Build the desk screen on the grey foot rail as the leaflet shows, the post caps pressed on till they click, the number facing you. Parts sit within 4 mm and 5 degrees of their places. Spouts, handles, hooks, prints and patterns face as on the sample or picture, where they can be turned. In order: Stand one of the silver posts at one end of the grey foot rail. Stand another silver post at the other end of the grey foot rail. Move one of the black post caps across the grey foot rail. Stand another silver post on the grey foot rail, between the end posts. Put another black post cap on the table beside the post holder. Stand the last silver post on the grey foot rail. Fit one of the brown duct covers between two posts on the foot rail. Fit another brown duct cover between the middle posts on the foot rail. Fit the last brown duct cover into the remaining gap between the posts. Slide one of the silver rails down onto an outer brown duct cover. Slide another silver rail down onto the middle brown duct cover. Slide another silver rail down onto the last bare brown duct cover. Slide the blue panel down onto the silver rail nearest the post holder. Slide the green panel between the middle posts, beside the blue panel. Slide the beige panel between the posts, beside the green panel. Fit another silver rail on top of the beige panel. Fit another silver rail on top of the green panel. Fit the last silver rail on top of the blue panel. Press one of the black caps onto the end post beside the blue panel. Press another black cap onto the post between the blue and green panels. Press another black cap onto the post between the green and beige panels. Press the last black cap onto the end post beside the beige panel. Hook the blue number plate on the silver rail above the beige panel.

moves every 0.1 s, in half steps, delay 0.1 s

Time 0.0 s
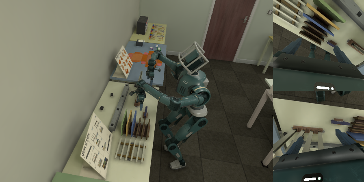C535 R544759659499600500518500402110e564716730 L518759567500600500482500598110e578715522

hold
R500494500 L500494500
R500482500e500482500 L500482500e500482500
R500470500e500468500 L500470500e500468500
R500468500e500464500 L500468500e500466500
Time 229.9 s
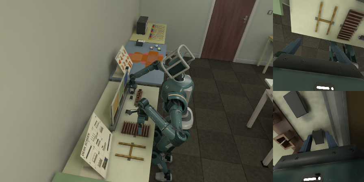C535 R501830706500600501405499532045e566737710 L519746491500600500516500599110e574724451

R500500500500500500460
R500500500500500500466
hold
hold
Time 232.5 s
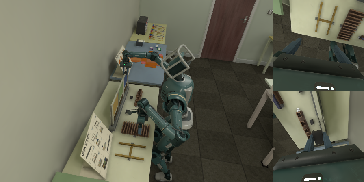C535 R481751681500600500402500520028e554708703 L519746491500600500516500599110e574724451

R474526468
R489524486
R497516495
R499506498
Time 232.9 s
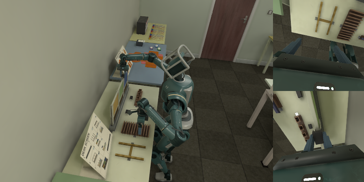C535 R476756675499600501401499516028e547709698 L519746491500600500516500599110e574724451

hold
hold
R500502500
R500506500
R500510500
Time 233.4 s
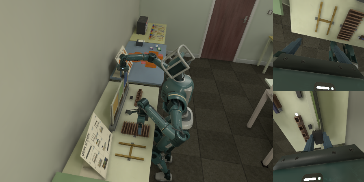C535 R476757674499600501401499516028e547710698 L519746491500600500516500599110e574724451

R501512502
R501512502
R500512500
R499512498
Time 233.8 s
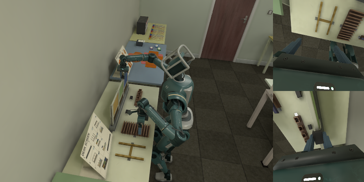C535 R476759675499600501401499516028e547711698 L519746491500600500516500599110e574724451

R500512500
R500512500
R500510500
R500514500
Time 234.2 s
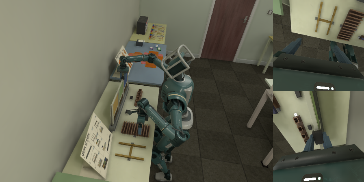C535 R476761674499600501401499516028e547712698 L519746491500600500516500599110e574724451

R500518500
R501524502
R501528502499498498500
R501532502
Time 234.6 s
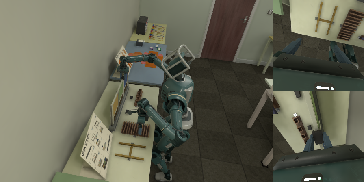C535 R476761674498600501401498516028e547712698 L520746491500600500516500599110e574724451

R501536502
R498502501500500500500
R499502503499500498500
hold
